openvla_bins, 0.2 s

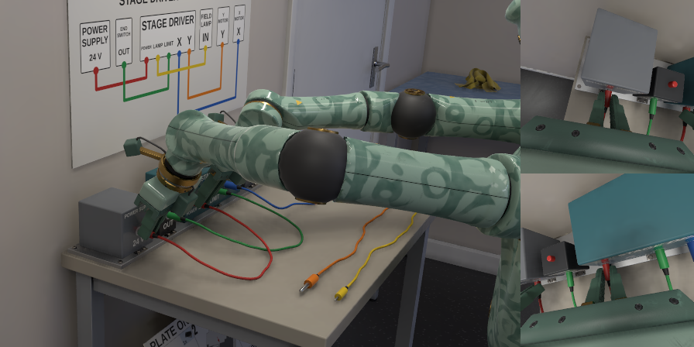R -112 51 1347, -56 75 34, 45 -7 89, 11. L -191 95 1202, -43 72 55, 47 -34 82, 11. Base. Camera 541, 6 -95 -32

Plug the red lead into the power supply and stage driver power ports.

131 126 127 127 129 125 0 125 127 129 128 128 128 0 128 128 128
